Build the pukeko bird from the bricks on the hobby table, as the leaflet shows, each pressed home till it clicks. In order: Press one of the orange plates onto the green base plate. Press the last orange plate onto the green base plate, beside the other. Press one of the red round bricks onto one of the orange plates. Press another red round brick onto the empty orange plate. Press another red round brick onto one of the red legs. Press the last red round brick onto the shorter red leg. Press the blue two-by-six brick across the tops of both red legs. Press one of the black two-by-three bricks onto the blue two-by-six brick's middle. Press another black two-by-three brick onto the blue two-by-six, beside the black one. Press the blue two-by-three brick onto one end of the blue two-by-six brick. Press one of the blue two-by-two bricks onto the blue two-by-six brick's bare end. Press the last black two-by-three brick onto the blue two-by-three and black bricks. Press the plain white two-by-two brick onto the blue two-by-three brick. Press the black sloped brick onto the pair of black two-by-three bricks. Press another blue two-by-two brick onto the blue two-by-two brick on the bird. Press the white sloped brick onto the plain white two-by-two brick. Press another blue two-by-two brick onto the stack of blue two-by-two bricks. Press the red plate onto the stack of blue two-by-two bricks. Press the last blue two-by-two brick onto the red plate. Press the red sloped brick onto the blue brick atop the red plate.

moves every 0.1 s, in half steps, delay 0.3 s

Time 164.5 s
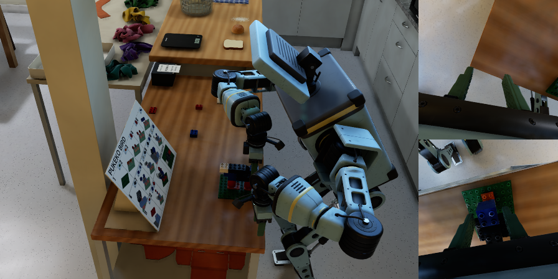C538 R545768543502600500491500400049e516718615 L544777482500600499490501599052e602723432

R495462514500504500500 L482476535
R486454539500512500500 L470466558e429468517
R474462566500522502500e486474567 L459462577e409454526
R468482588500530500500e486482589 L456462587
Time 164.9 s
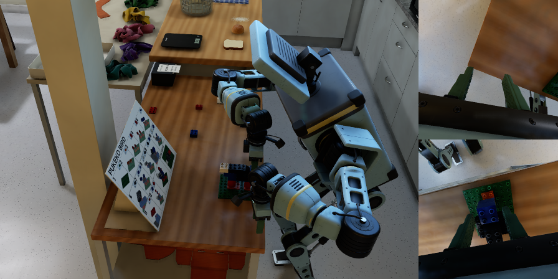C538 R545765544502600500491500400049e516717615 L543775484500600500490500599052e600722433

R466500596500534500503 L456466589
R466508600500536500500 L454468589
R464512601502536500500 L454470591
R464516601502536500500 L454472593
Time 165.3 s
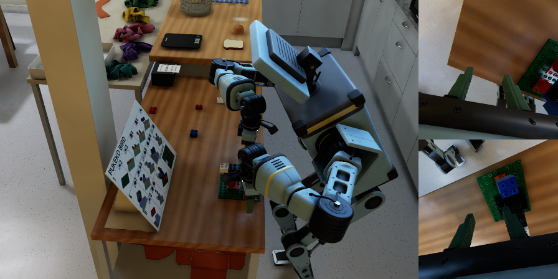C538 R538758561501600499470500405049e513713634 L533767503500600499490501600052e577712441

R464518599500534500500 L452474591e422466571
R464520601500536500500 L452478593
R466520600502536500500e531512608 L452480593
R466522598502536500500e539512606 L452486593
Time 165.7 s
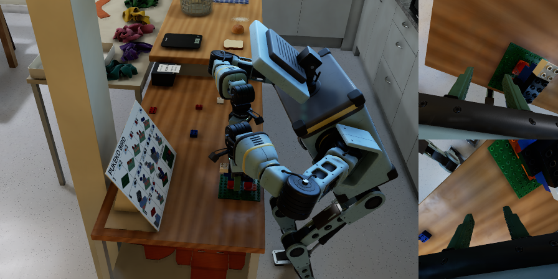C538 R532761580501600500449500414052e513715651 L524761521500600500490501600052e562707451

R464522599500536500500e547518599 L452490593
R466524598500536500500e555520599 L452496595
R466524598502534500500e558514588 L452504593
R466522596502534502500 L452512593
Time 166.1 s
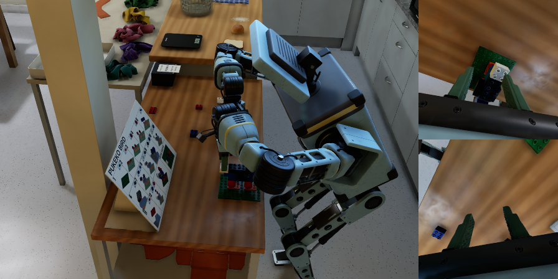C538 R523766604501600499425500434052e523720681 L512757543500600499490501599052e544701474

R466526598502536500500 L456534587
R464524599500536500500 L457546581
R468526594500536500500 L466564564e476534568
R472524586502536502500 L477574544e483536547
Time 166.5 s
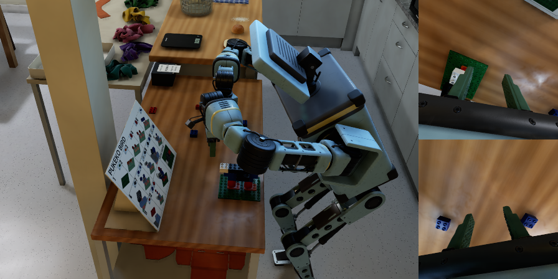C538 R517771622500600500412500452052e532723695 L503759561501600499490501599052e536702489

R476518568502532502500 L485568523e489536523
R483512545500526500500 L495550508e495524508
R492508525500518500500 L498528502
L500510500
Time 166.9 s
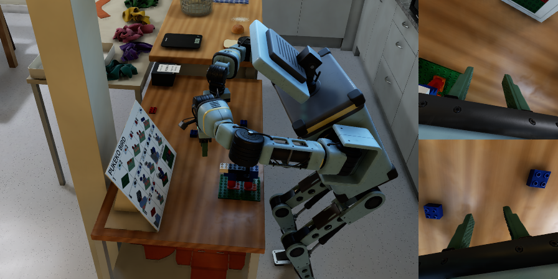C538 R510776643500600500402500480052e548726709 L496774574500600499490501600052e530711505

hold
hold
hold
B502498495
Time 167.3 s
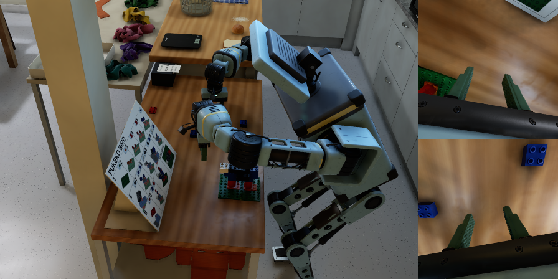C538 R508777646500600500401500488052e550726711 L496778574500600500490500600052e530712506

B506493481
B510486463
B514480449
L498500506500500500500 B515478445
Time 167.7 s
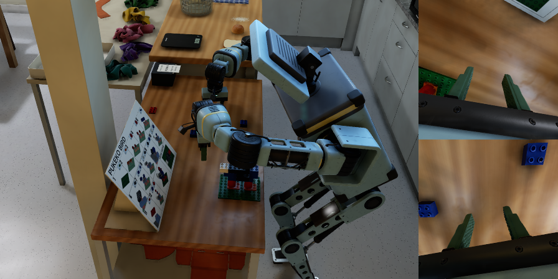C538 R509777648500600500401500489052e551726711 L496778576500600500491500600052e529712506

L500500502 B514480449
B511486462
B506493481
hold
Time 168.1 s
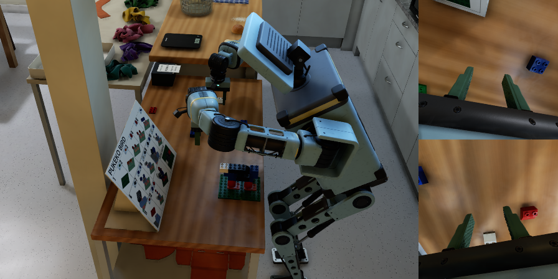C538 R513778672500600500400500504052e563726726 L490778603500600500506500600052e514712526

hold
hold
hold
hold
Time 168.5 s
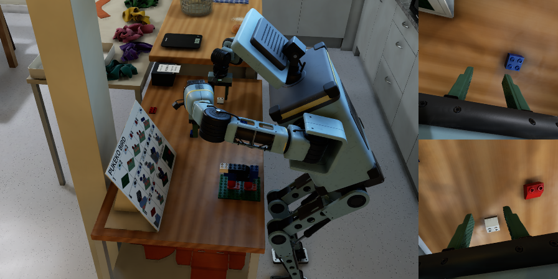C538 R515777679500600500400500509052e570726734 L488778611500600500511500599052e507712538

hold
hold
R501500508 L499500510
R501500520 L495502522
R504502538 L492506539
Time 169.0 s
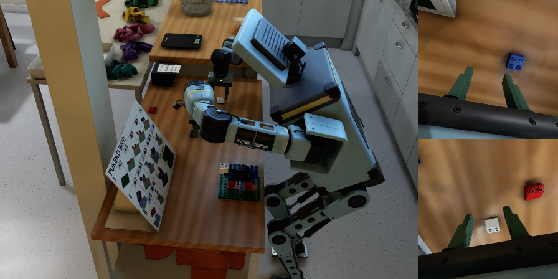C538 R515777679500600500400500509052e570726734 L489778611500600500511500599052e507712537

R505506550 L487510551
R505516548 L487518553
R505522540 L491524545
R503522522 L494524524
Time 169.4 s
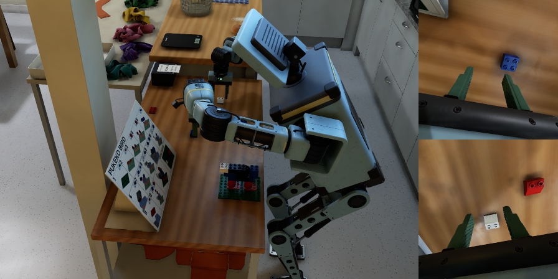C538 R516778685500600500400500509052e575727736 L487779617500600500511500599052e508714545

R500518506 L499520508
L500512500
hold
R500500500
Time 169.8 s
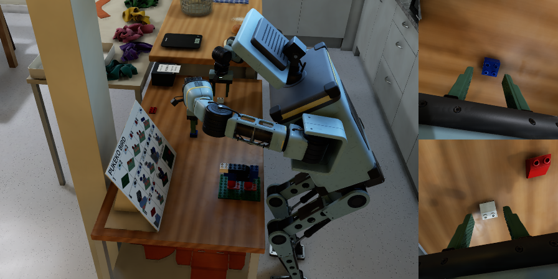C538 R517781692500600499400500509052e579728737 L485783625500600500511500599052e509718552

hold
R500504500 L498502500
R502520500 L496516502500498500500
R502536502 L494530506500496500500e503512510
R502538502 L496532506500496500500
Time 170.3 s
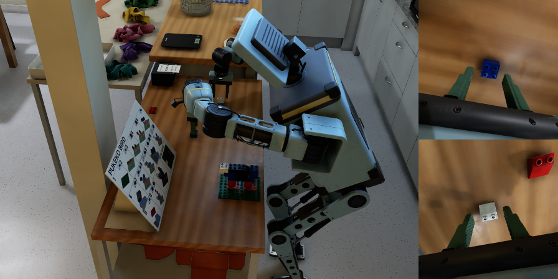C538 R517783692500600500400500509052e579728737 L485784625500600500511500599052e509719552

R500530500 L498524502
R500516500 L500514500
R500506500 L500506500
hold
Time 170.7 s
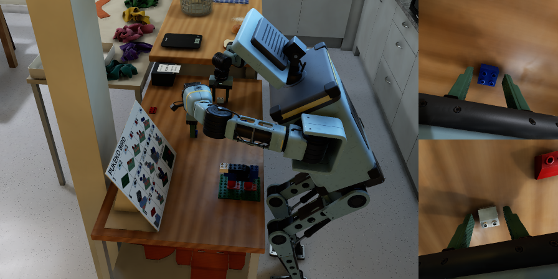C538 R517789692500600500400500509052e579729737 L485790626500600500509500600052e509721554

R500500500500500500460 L500500500500500500460
R500500500500500500460 L500500500500500500460
R500500500500500500460 L500500500500500500460
R500500500500500500465 L500500500500500500466
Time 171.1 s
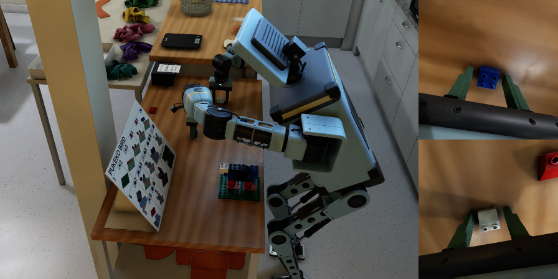C538 R517791692500600500400500509052e579730737 L485791626500600500509500600052e509722554

hold
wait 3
R500486500 L500484500
R500472496 L502468494
R494462472500494500500 L506454466500502500500
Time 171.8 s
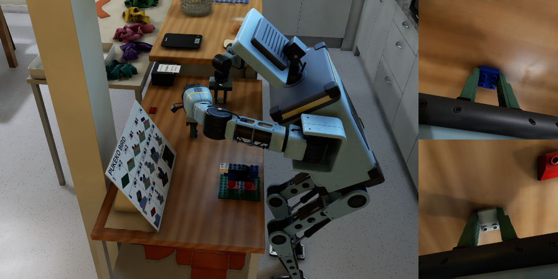C538 R517791692500600500400500509031e579730737 L484791626500600500509500600030e509722554

R486460445500486498500 L508450435500506500500e487458429
R481462425502476498500e435488480 L510456411500508498500e486460405
R479466419502470500500 L513468399500512498500e493472396
R479472417500468500500 L515476395500512498500e499476394
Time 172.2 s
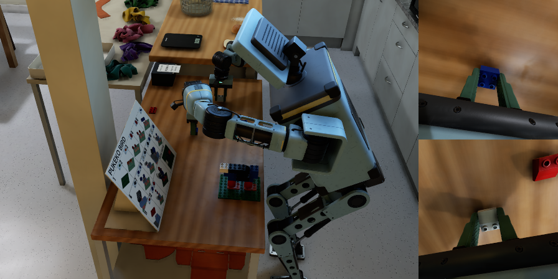C538 R517786690500600500400500507031e578729736 L485785623500600500509500600030e508719550

R478476415498468500500 L515482395500512500500
R478478413498466500500 L515484393498514500500
R478478413500466500500 L515484393498514498500
R480480415500466500500 L515488395500512498500e526494400
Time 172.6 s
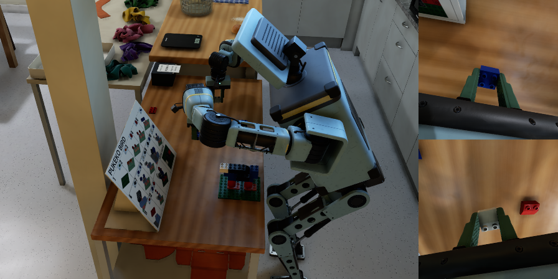C538 R512778671500600500401501484031e559727729 L488777600500600500518500598030e507711523

R478480415500468500500 L515490395500512500500e534494400
R478480415500468500500e436484440 L515492395498512500500e540498403
R480482413498466500500e440484436 L513492393498512498500e546502405
R480482415498466500500e444486434 L513492393500514498500e552504406
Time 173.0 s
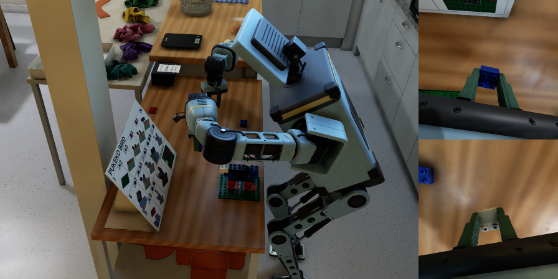C538 R508774655500600500407500462031e547726720 L491774580500600500526500596030e511710506

R478484415500468500500 L515494395500514500500e558506412
R478482413500468502500 L515494395500512500500
R480484415500466502500 L515496395498512500500
R481484421500466500500 L514496401498512500500
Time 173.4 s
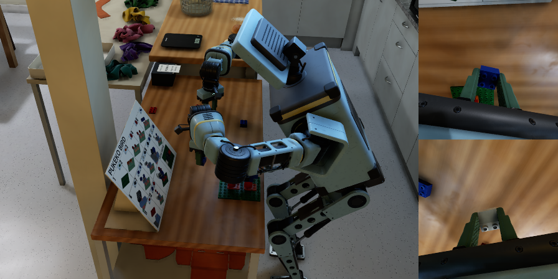C538 R503769634501600500422501438031e530722702 L495772554500600501537500593030e524710480

R483486431500468500500 L513496415500512500500
R489492451498474500500 L508498439500510498500
R492496468498480500500 L504498462498508498500
R495498486500488500500 L501500484498504500500
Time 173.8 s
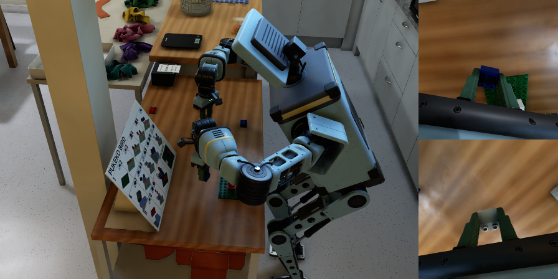C538 R499766616500600501439501421031e522720687 L498771532500600500545500589030e539714464

hold
L500500500
hold
B500500501
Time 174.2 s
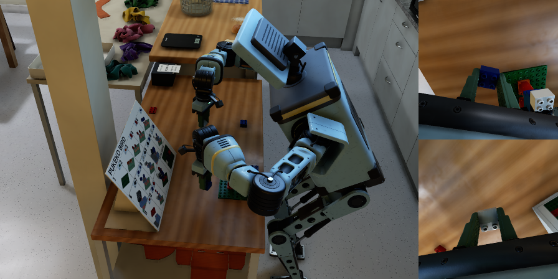C538 R497765611500600500450500414031e520720683 L499771525500600500550500587030e542715462

B498499509
B495497523
B492495539
B490493552
B488491563
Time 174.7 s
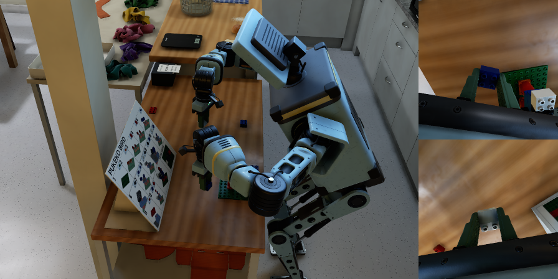C538 R497765610500600500451500413031e520720682 L500771524500600500549500587030e544715461

B487490569
B487490570
B487491567
L500500500 B488492560
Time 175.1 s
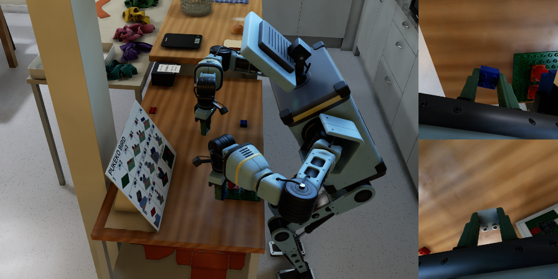C538 R500765595500600500464500407031e512720670 L515771511500600500535500593030e568715455

B491493550
B494495535
B496497519
hold
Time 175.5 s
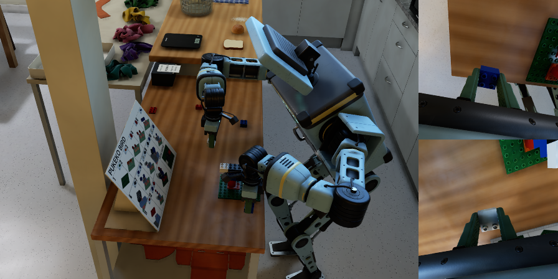C538 R508765575500600500485500401031e503720649 L541771496500600500514500599030e607715453

hold
hold
hold
hold
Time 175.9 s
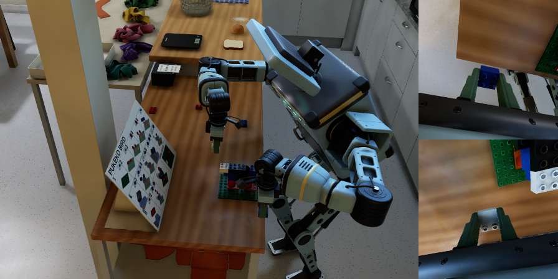C538 R511765570500600500490500401031e502720646 L548771493500600500509500600030e613715453

R503496490
R507490478 L500500498
R511482457 L502500496
R516476441498498500500 L502500494
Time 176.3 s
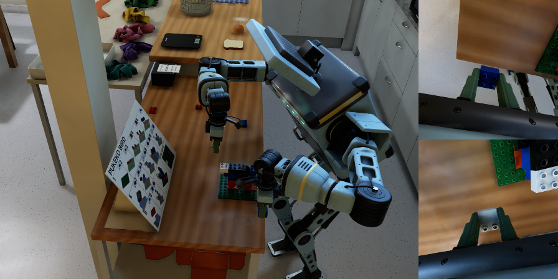C538 R510765570500600500490500401031e502720645 L547771493500600500509500600030e613715453

R520474431 L502500494
R519476429 L502500496500498500500
R518486435 L502500496
R516498443e520488445
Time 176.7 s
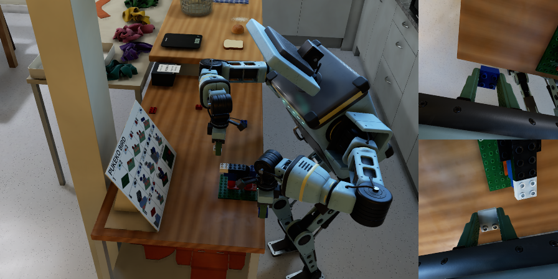C538 R513761562500600500490500400031e503718637 L547771492500600500509500600030e613716453

R508510465
R503516488
hold
R498504502
